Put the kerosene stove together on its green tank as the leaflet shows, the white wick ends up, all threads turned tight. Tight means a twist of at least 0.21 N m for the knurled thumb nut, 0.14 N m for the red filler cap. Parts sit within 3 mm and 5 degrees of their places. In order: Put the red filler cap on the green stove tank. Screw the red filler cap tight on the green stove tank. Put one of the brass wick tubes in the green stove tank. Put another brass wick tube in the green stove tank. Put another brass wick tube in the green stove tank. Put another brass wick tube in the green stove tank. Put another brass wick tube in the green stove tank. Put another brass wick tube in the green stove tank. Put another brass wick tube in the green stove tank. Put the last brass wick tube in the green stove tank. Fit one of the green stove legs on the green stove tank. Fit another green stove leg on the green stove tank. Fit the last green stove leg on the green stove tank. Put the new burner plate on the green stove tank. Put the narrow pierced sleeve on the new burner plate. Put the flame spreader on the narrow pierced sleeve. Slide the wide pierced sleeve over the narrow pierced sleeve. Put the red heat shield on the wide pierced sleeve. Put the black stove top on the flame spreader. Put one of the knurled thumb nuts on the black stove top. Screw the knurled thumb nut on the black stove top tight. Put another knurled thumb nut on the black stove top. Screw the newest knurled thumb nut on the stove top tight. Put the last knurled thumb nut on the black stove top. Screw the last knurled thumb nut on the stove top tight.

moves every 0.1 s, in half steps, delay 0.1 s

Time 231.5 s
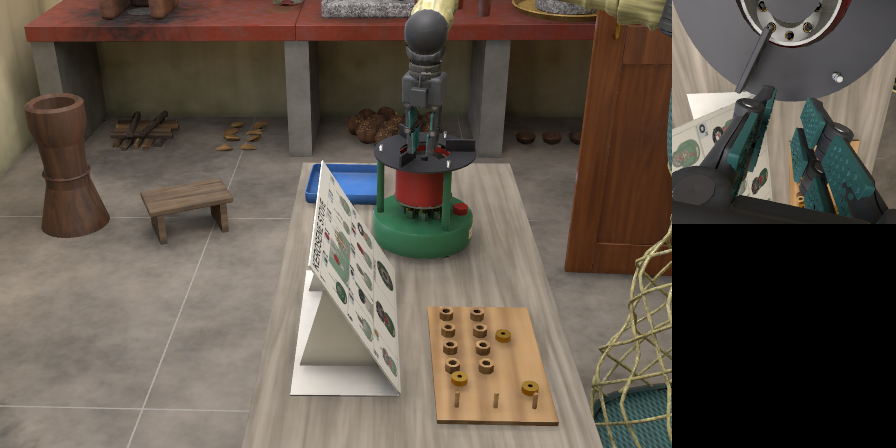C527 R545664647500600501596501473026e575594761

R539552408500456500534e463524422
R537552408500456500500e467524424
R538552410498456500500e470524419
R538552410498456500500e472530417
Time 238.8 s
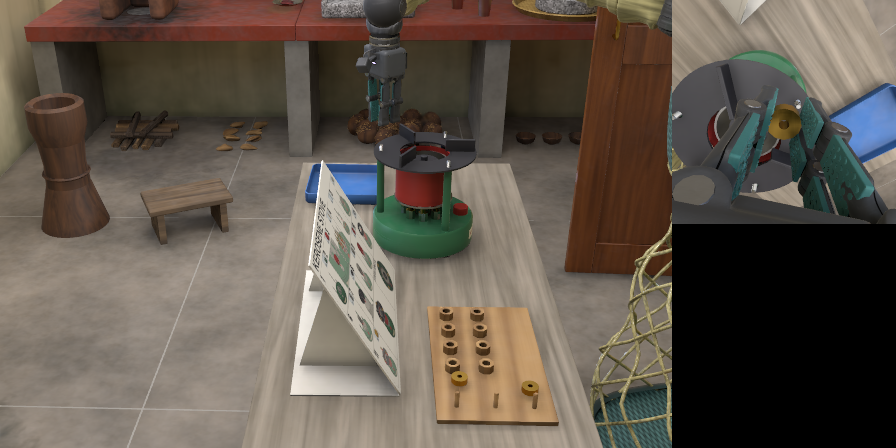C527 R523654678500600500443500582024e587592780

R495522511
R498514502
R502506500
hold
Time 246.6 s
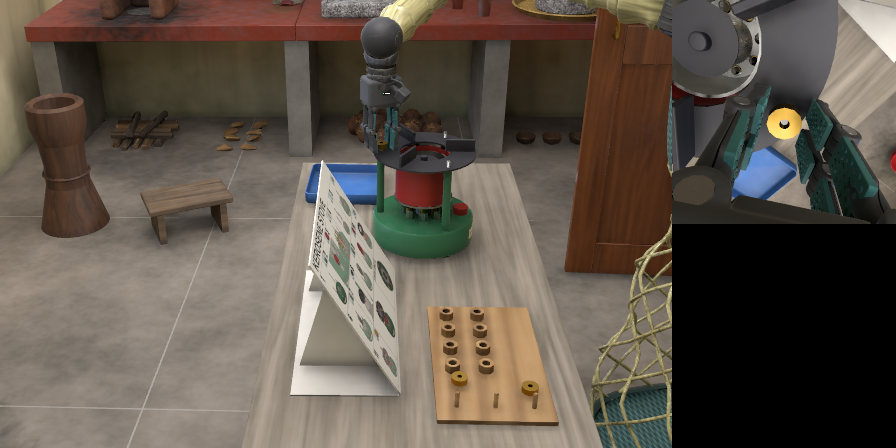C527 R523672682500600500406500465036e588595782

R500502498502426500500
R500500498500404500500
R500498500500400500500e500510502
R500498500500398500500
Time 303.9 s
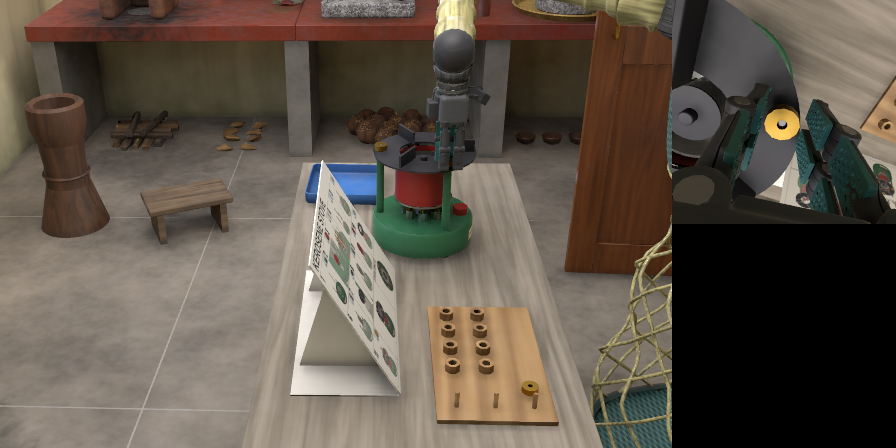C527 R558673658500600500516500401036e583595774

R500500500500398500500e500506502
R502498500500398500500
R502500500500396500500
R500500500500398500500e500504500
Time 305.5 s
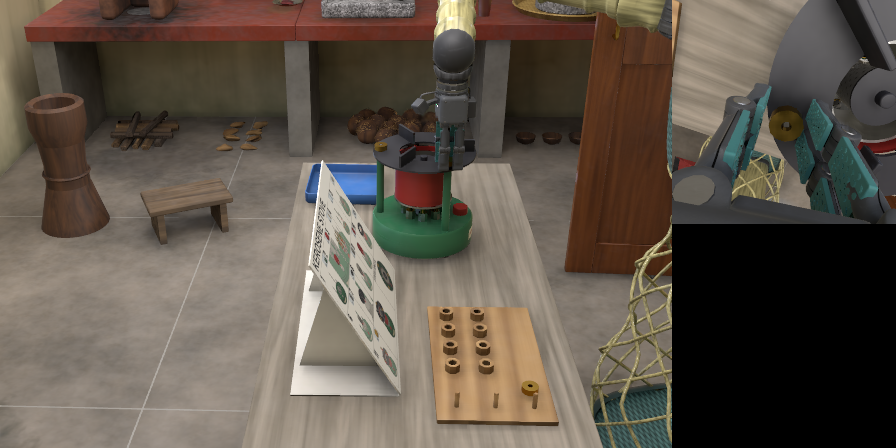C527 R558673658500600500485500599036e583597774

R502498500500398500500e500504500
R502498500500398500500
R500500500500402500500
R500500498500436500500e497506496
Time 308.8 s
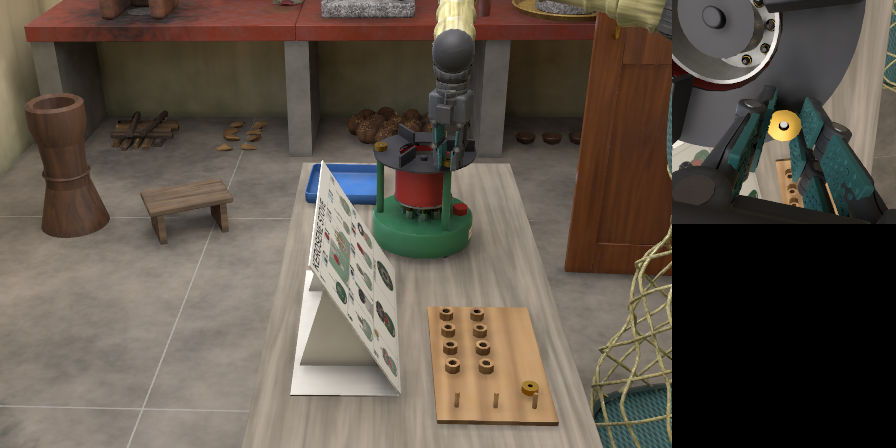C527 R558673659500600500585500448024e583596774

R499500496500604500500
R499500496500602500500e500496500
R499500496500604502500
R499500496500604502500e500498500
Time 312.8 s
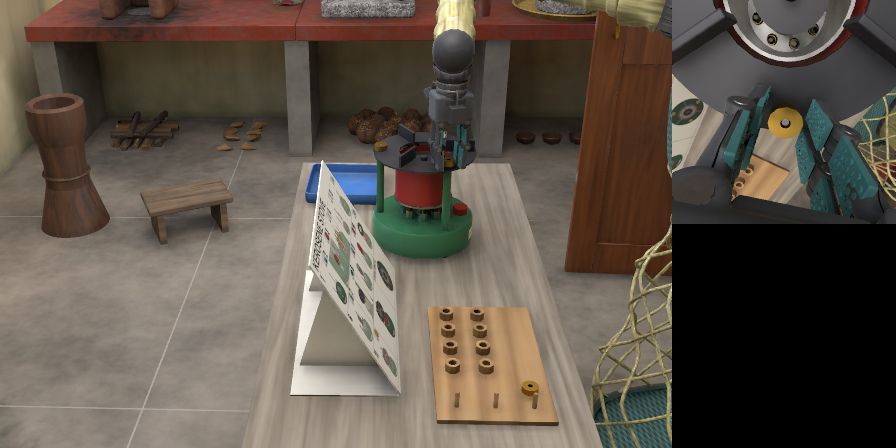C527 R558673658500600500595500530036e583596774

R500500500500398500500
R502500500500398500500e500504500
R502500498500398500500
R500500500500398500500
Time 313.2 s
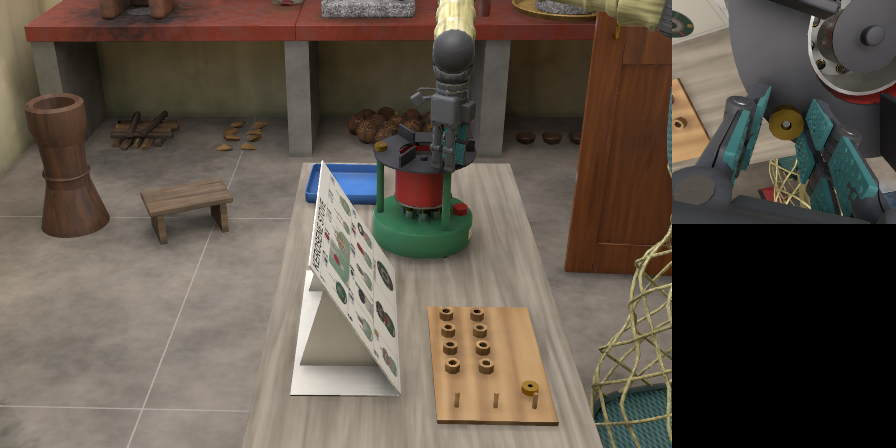C527 R558673658500600500547500588036e583596774

R500498500500396500500e500504500
R502498500500398500500
R502500500500400500500
R500500498500398500500e497506496
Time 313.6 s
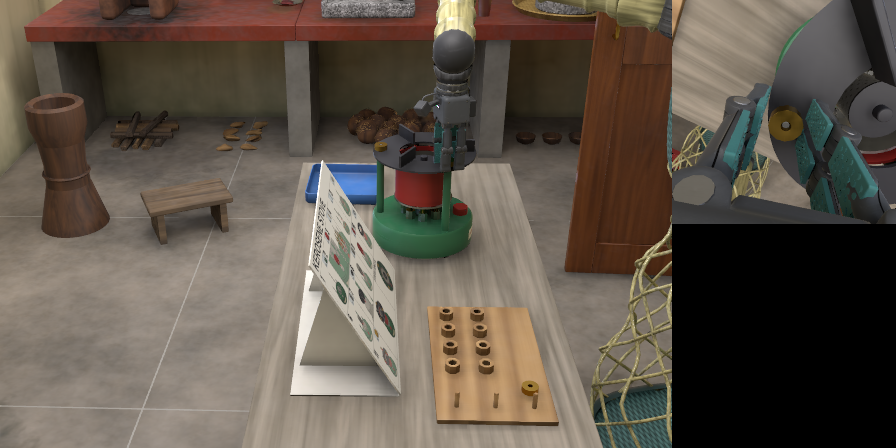C527 R558673658500600500471500596036e583597774

R500500498500398500500
R500500500500398500500
R500500500500410500500e500502498
R500498498500450500500
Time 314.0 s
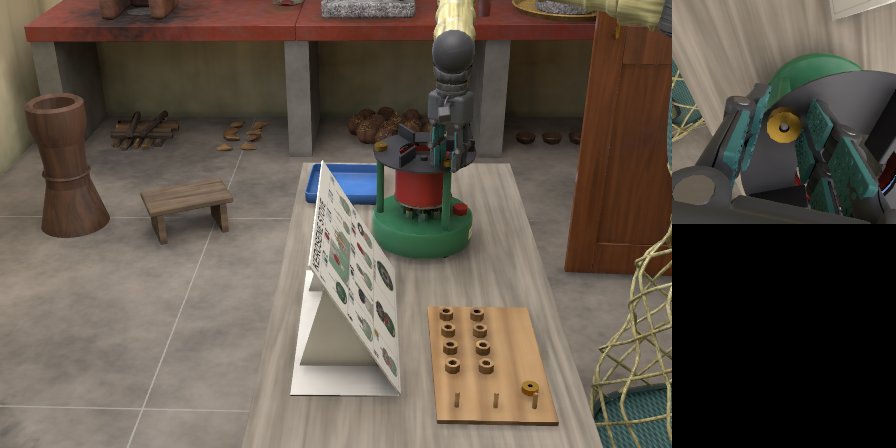C527 R558673658500600500409500542036e583597774

hold
hold
R502500500
hold
R500500500500500500464
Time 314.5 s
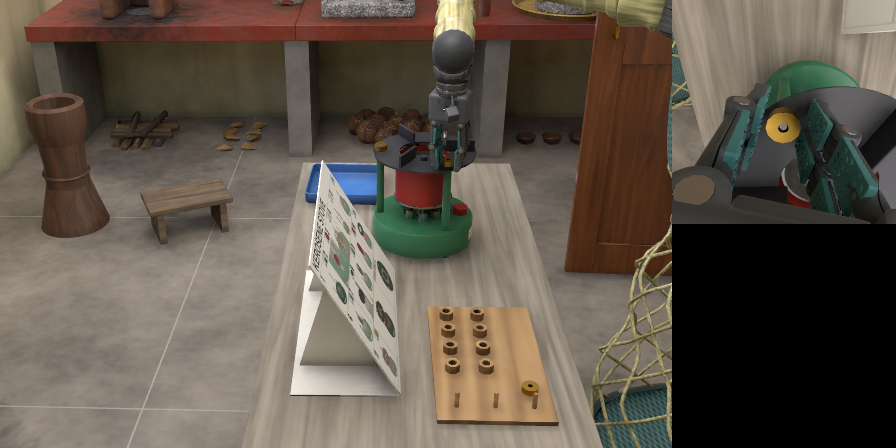C527 R558673658500600500407500536036e583597774

hold
hold
hold
hold
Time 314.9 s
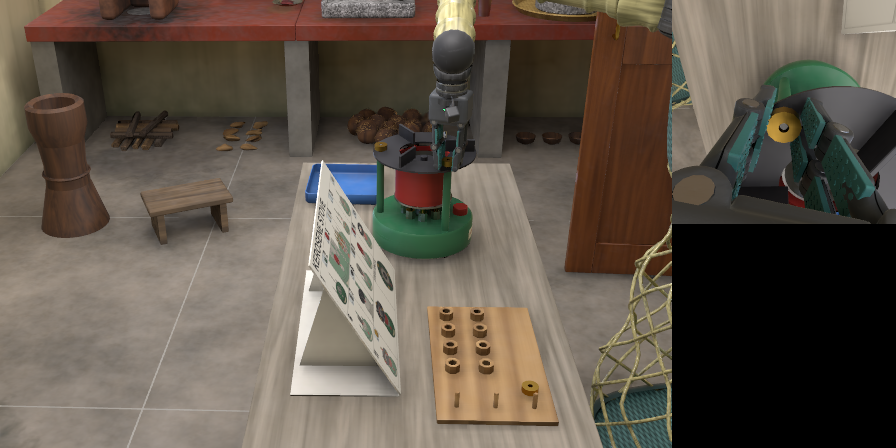C527 R558673658500600500407500536026e583597774

R500498500500530502500
R500500500500574502500
R502500500500596500500e500500498
R502500498502600500500
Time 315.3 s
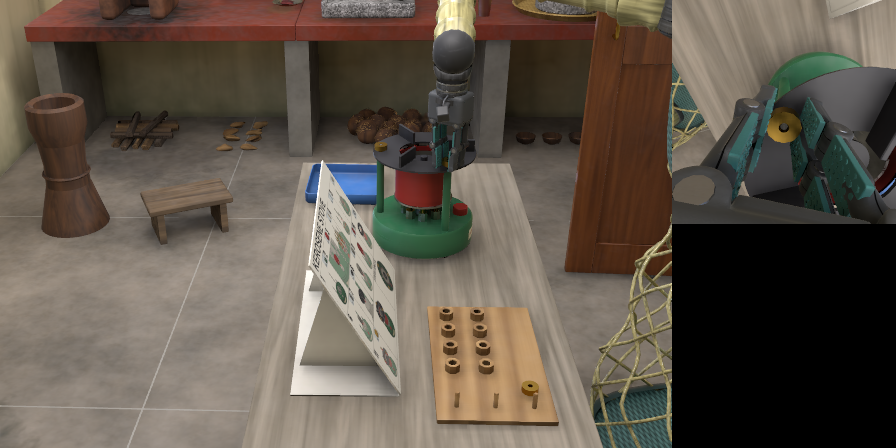C527 R558673658500600500426500567026e583597774

R502500498502602500500e498500498
R502500498500602500500
R504500497500602500500
R504500497500602500500e500500498
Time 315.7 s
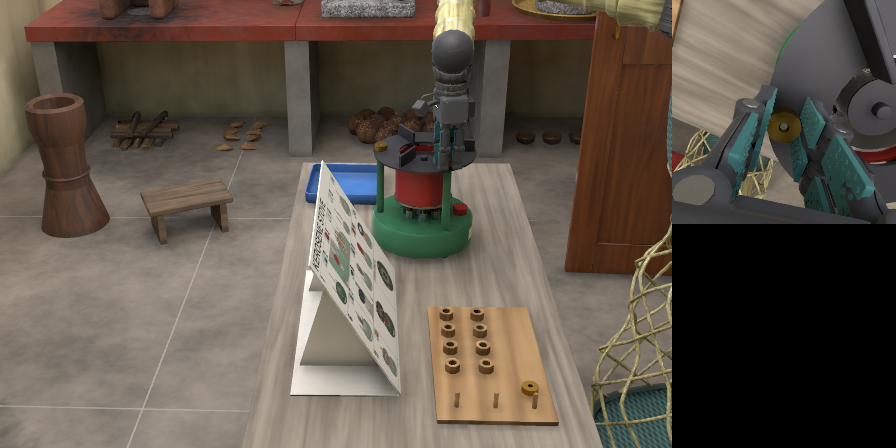C527 R557673658500600500494500600026e583597774

R504500497500602500500
R503500495500600500500e497504496
R503500495500602500500
R503500495500604500500
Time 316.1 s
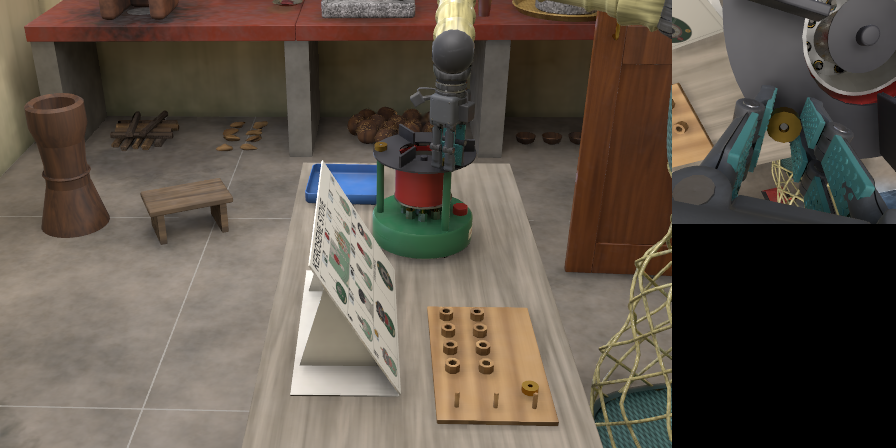C527 R557673659500600500566500575026e583596774

R503500493500602500500e500498500
R503500493500602500500
R503500493500602500500e497502496
R501500494500600500500
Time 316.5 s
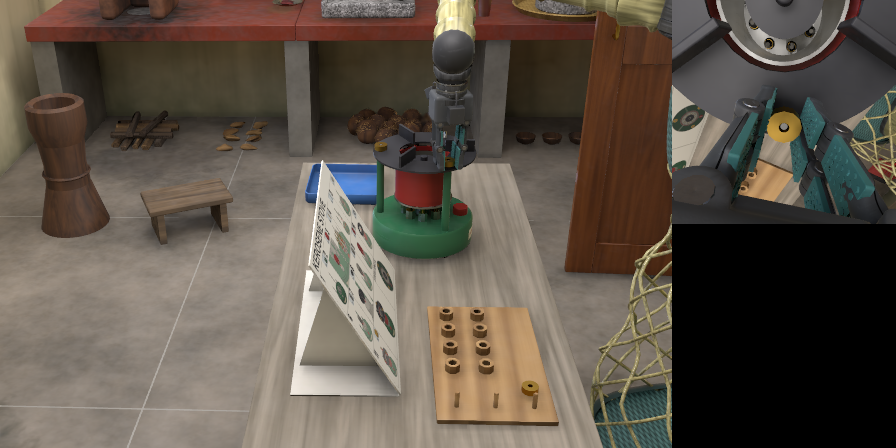C527 R558673659500600501600500507025e583595774

R501500494498602502500e500500498
R501500494498604502500
R499500494498602500500e500502498
R499500494498602500500
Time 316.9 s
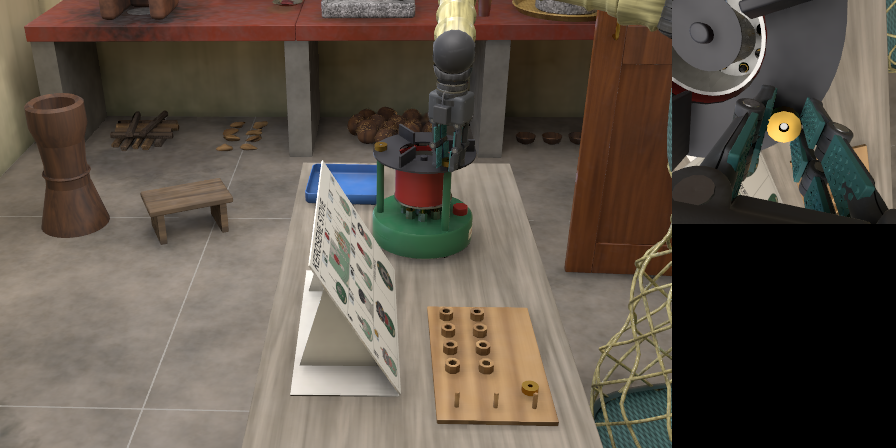C527 R558673659500600501576501435025e583595774

R499500494500602502500e497500496
R499500494500600502500
R499500494500600502500
R497500494500602502500e500498502
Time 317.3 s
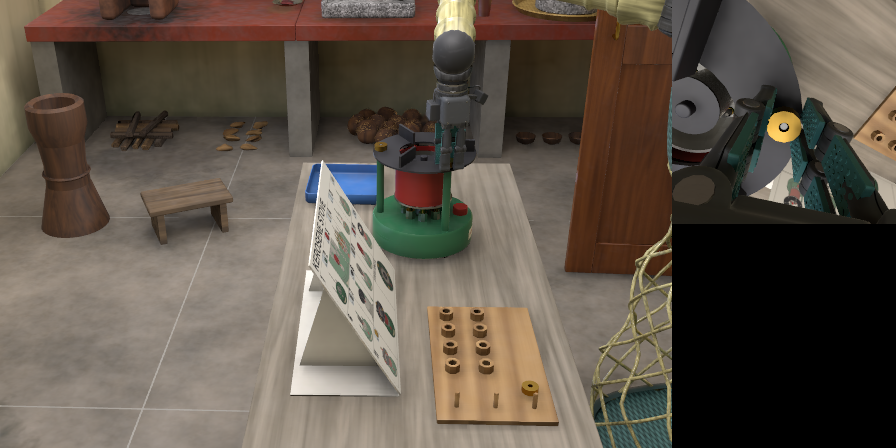C527 R558673659500600501509501400026e583595774

R497500494500604502500
R497500496500602502500e500498500
R497500496500584502500
R497498496500546502500
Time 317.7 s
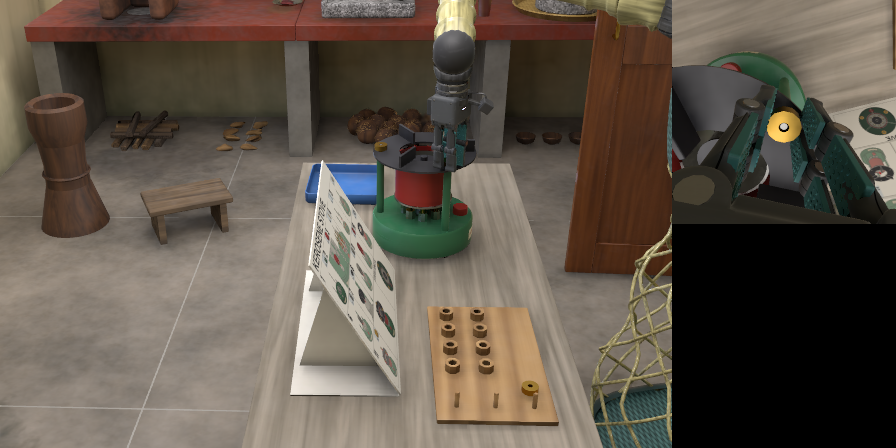C527 R558673658500600500437500422026e583594774

hold
hold
R500500498500500500500
hold
hold
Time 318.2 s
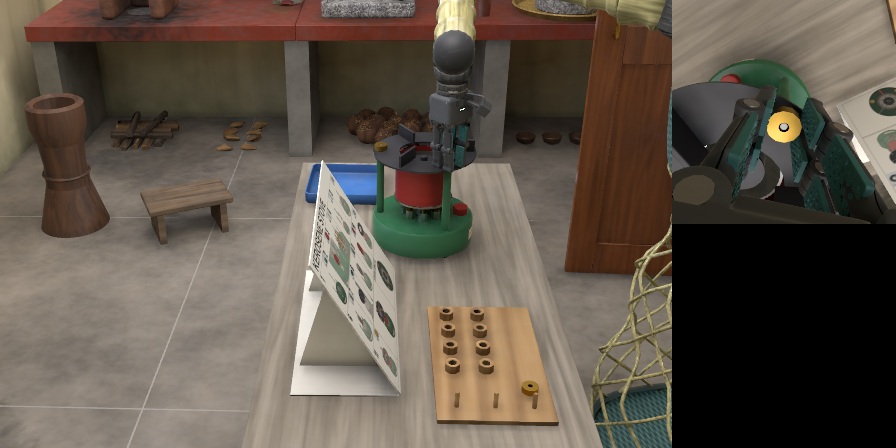C527 R558673658500600500427500431026e583594774

hold
R500500498500498500510
hold
hold
R502500500500500500500
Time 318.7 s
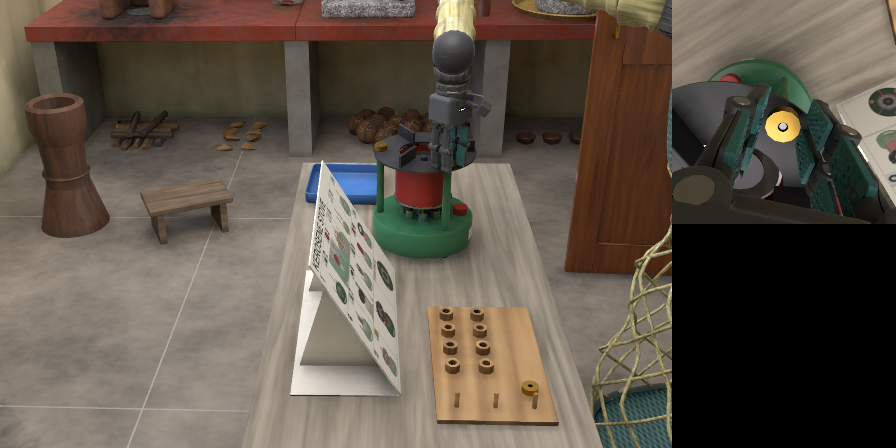C527 R558673658500600500428500431036e583594774

hold
R500500500500474500500
R498498498500434500500
R497498496500408500500e498504498
R500500498500400500500
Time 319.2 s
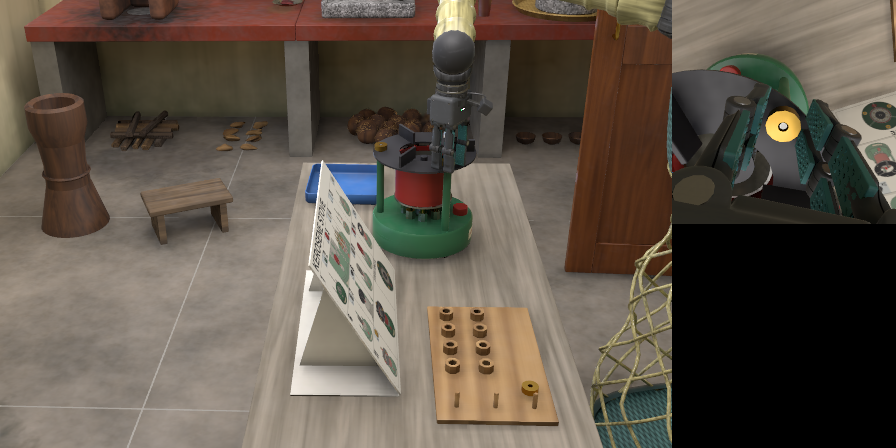C527 R558673658500600500446500416036e583593774

R502500500500398500500
R502498500498398500500e502504502
R500498498500398500500
R500500500500398500500e500506500
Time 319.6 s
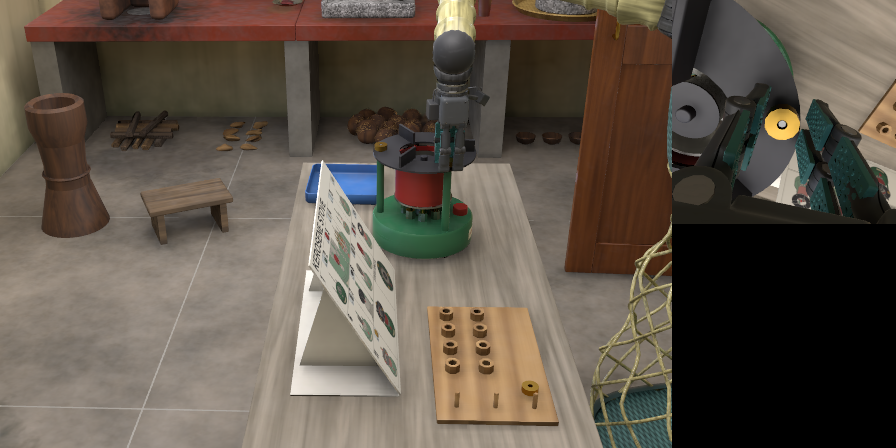C527 R558673658500600500520500402036e583594774

R500498498500400500500
R502500500500398500500
R502500500500398500500e500506500
R500500498500398498500
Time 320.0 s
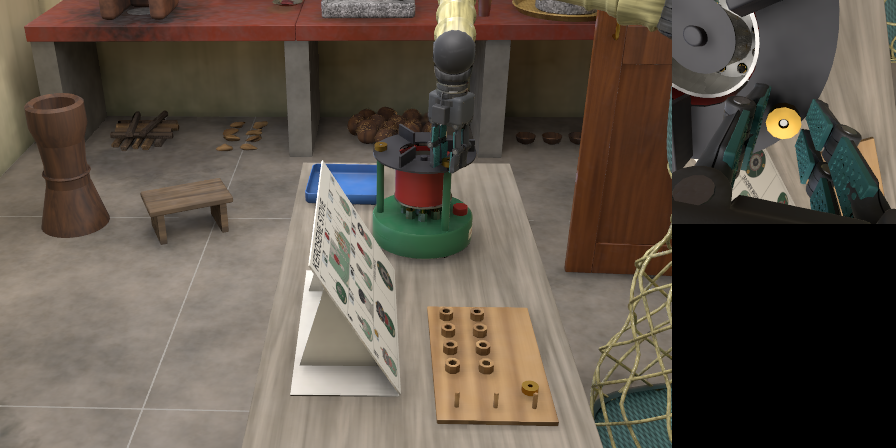C527 R558673658499600500583501444036e583594774

R500500498500400498500
R500500500500398500500e500504500
R502498500500398500500
R502498500500398500500
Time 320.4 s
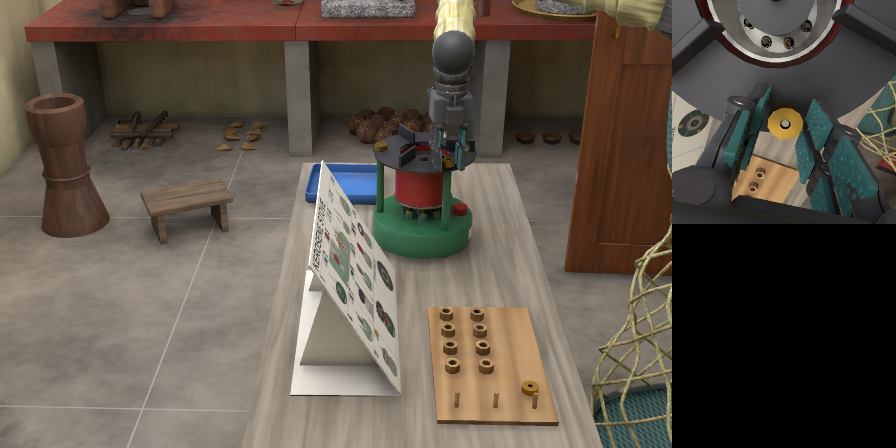C527 R558673658500600500598500518036e583595774

R500500498500398500500e500502502
R500500498500398500500
R500500500500400500500e500506500
R502500500500398500500
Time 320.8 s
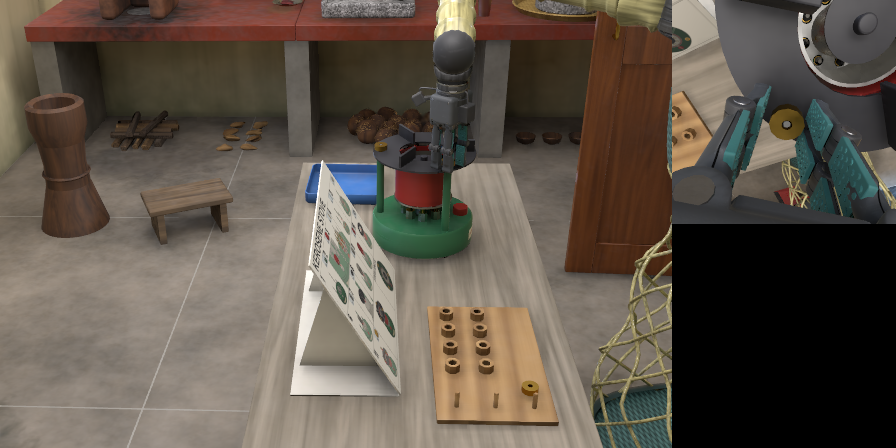C527 R558673658500600500557500582036e583596774

R502500500500398500500e500504500
R500500500502398500500
R500500500502398500500e497506496
R500500498500398500500
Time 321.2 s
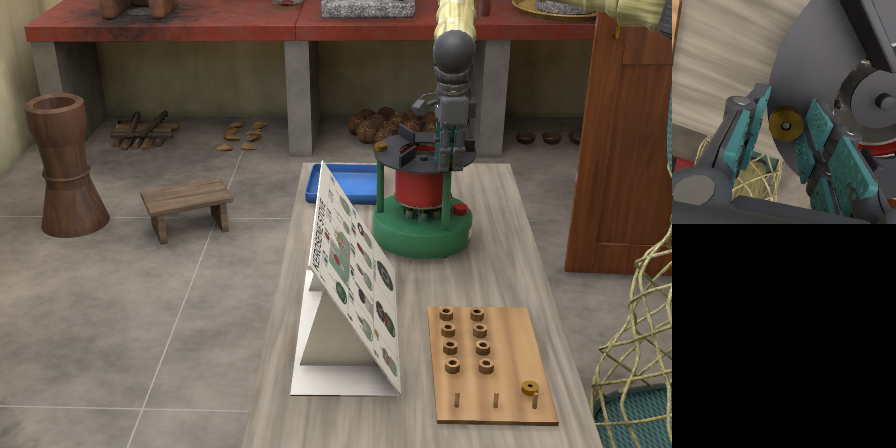C527 R558673658499600500483500599036e583596774

R500500500500400498500
R500498500500400500500e500504498
R502498498500408500500
R502500498500446500500
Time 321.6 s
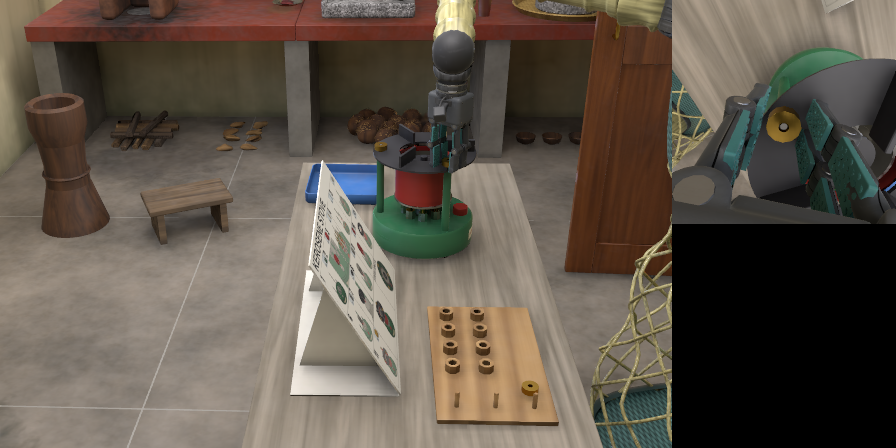C527 R558673658500600500419500559036e583597774

R500498500500482500500
hold
hold
R500500498500500500464
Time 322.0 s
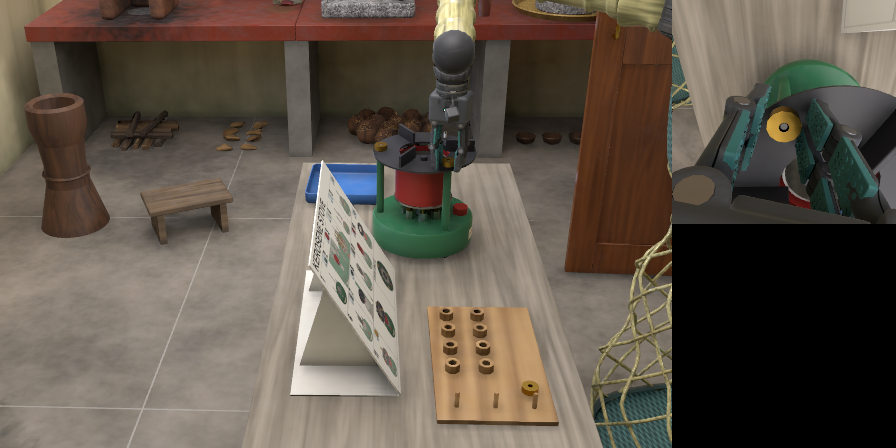C527 R558673658500600500407500537036e583597774

hold
hold
hold
R502500498500510500500
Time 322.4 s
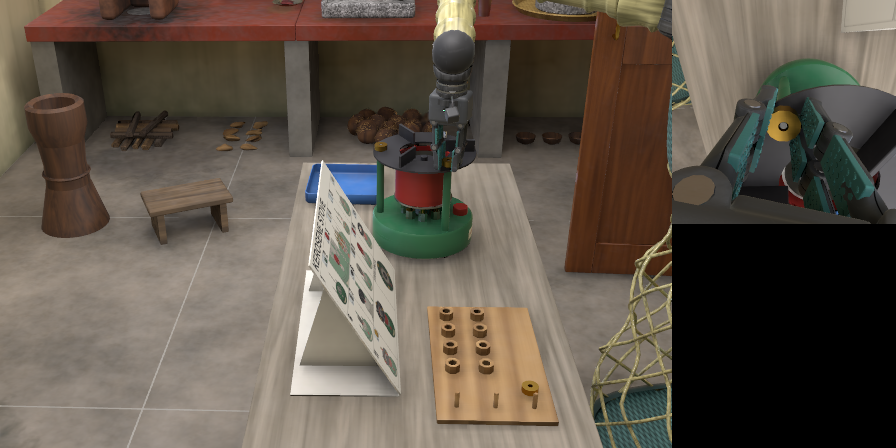C527 R558673658500600500407500537024e583597774

R502500498500548500500
R502500498500584500500e500500500
R501500496500598500500
R501500496500602502500e500498500
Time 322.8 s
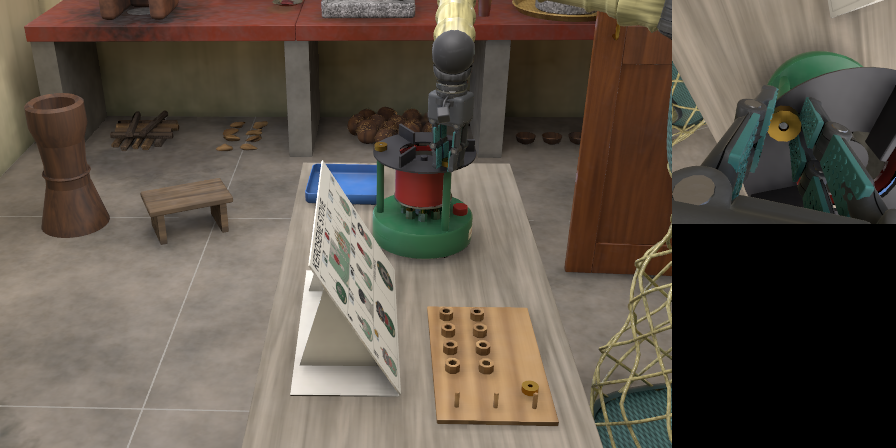C527 R558673658500600500424500566024e583597774

R501500496500602502500
R501500496500602500500e500500500
R501500496500600500500
R501500496500602500500e497502496
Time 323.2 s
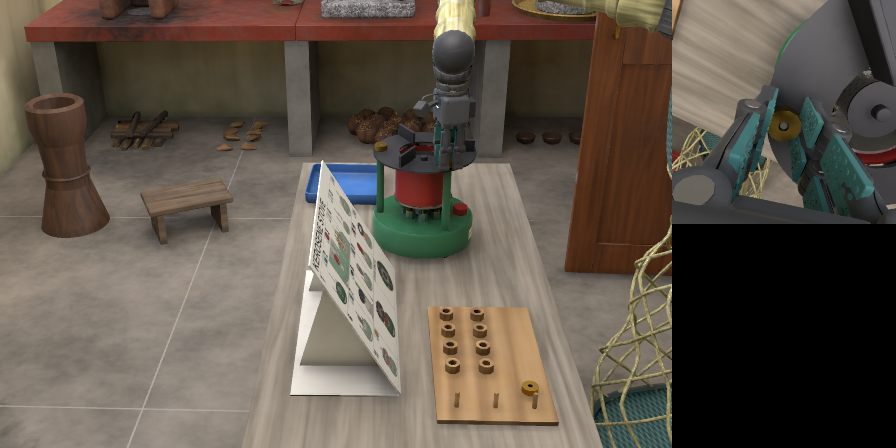C527 R558673658500600500491500600024e583596774

R501500496500602500500
R501500496500602500500
R501500494500602500500e497502496
R501500494500602500500
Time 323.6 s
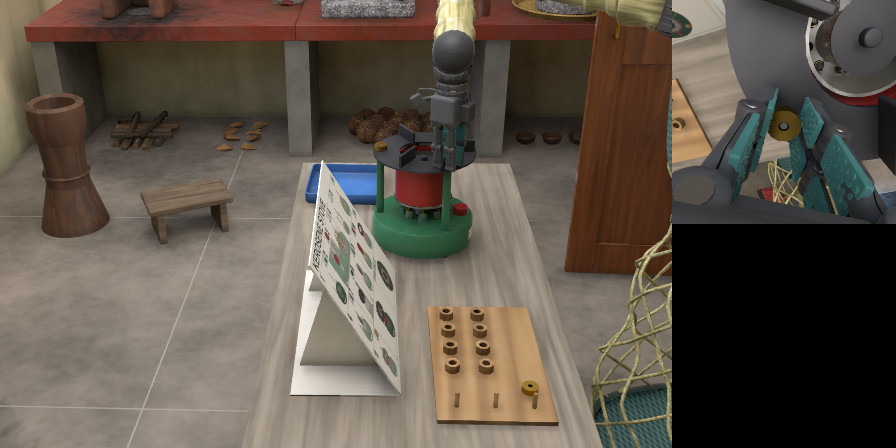C527 R558673659500600500563500578024e583595774

R501500494500600500500
R501500494500602500500e500498500
R499500494500602502500
R499500494498602502500e500502500
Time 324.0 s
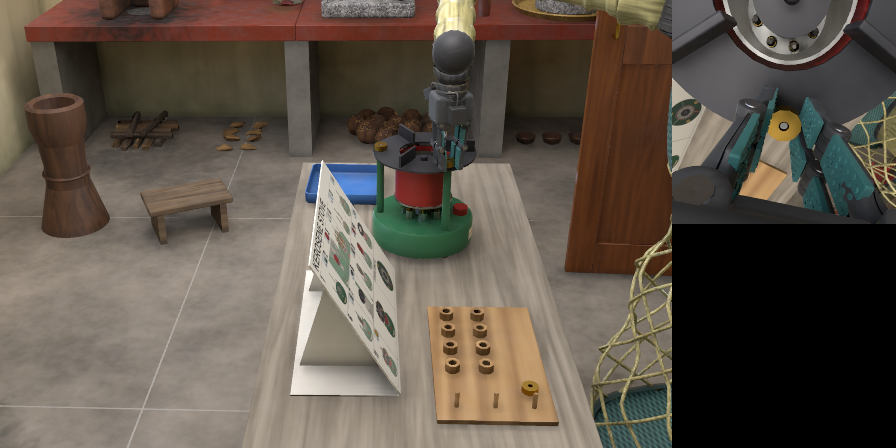C527 R558673658500600501599500513024e583595774

R499500494498602502500
R499500494498602502500
R499500494500602502500e500498502
R499500494500600502500
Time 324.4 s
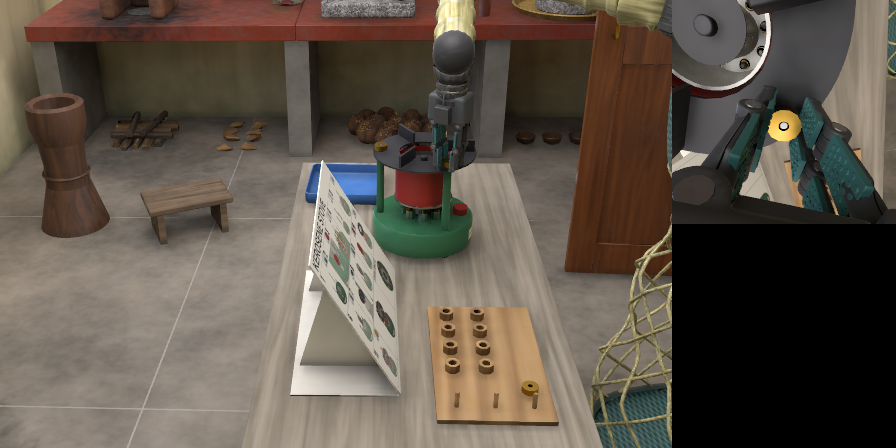C527 R558673658500600501580500440024e583594774

R499500494500602502500e498502498
R499500494500602502500
R499500494500602502500
R499500496500602502500e500498498
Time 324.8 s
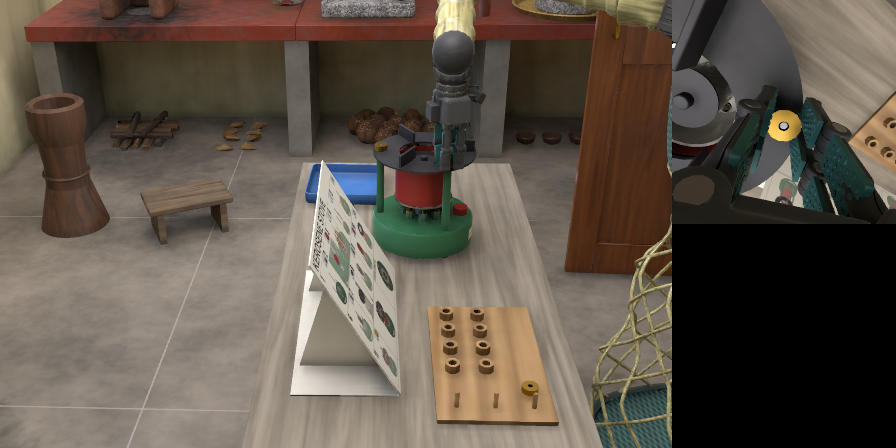C527 R558673658500600501516501401024e583595774

R499500496500600502500
R499500496500580502500
R499500494500554500500
R499500494500540500500e497504496
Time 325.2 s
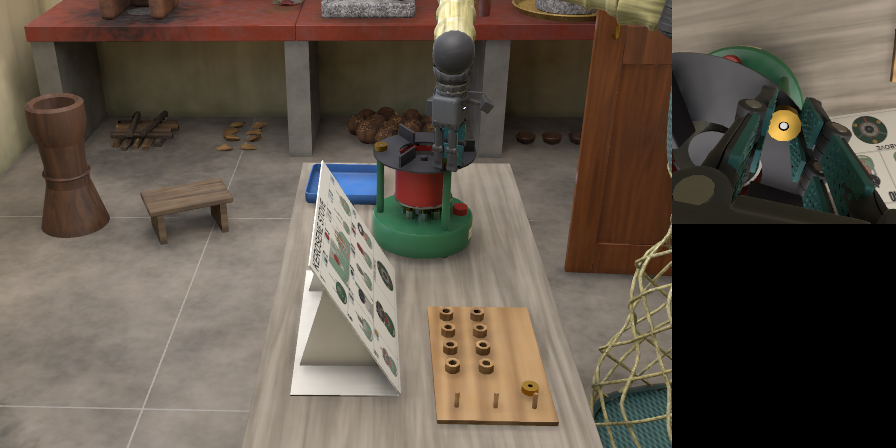C527 R558674658500600500445500416023e583593773

R499500496500538502500
R499500496500526502500
R499500496500510500500
hold
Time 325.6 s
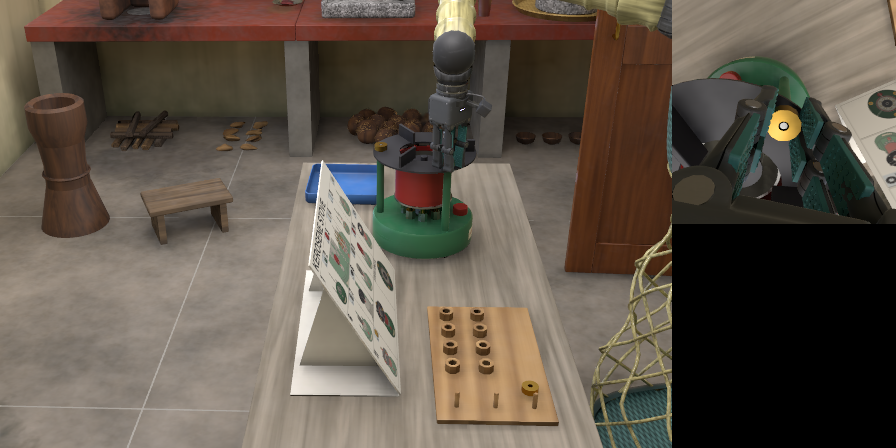C527 R558674658500600501429500429023e583594774

hold
R499500496500514500500
R499500496500524500500
R499500496500528500500
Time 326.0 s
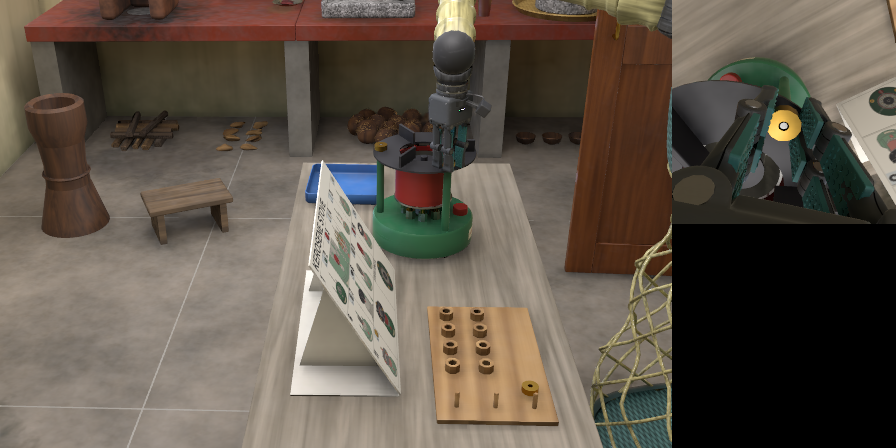C527 R558674658500600500426500433023e583594774

R499500496500526500500
R499500496500518500500
hold
hold
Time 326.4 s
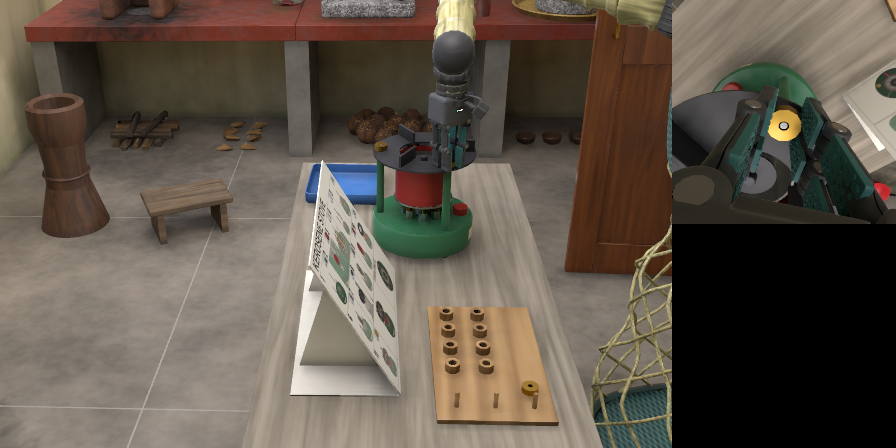C527 R558674658500600500416500445023e583593774

R499500496500516500500
R499500496500528500500e497508496
R499500496500520500500
hold
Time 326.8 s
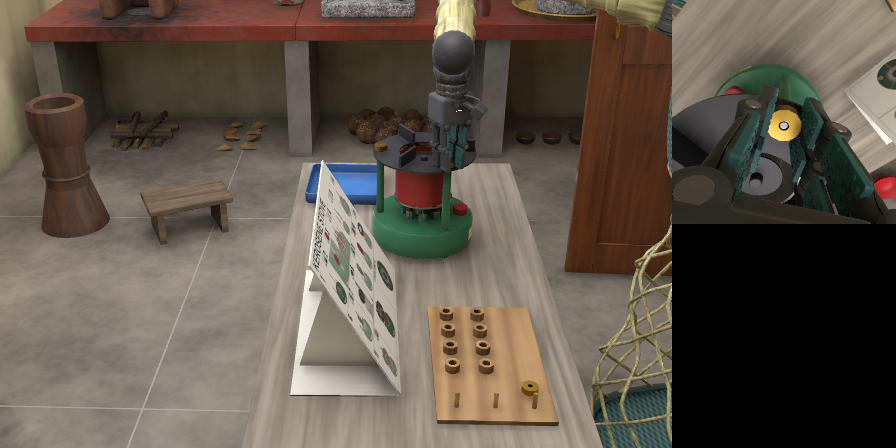C527 R558674658500600500411500454023e583594774

R499500494500504500500
hold
R500500498500500500500
hold
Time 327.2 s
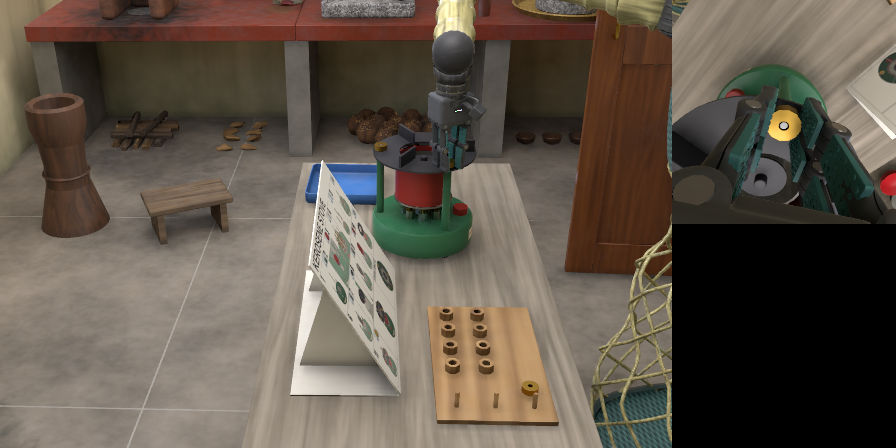C527 R558674658500600500410500456023e583594774

hold
hold
R500500498
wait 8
R500500500500500500514
hold
hold
hold
hold
hold
hold
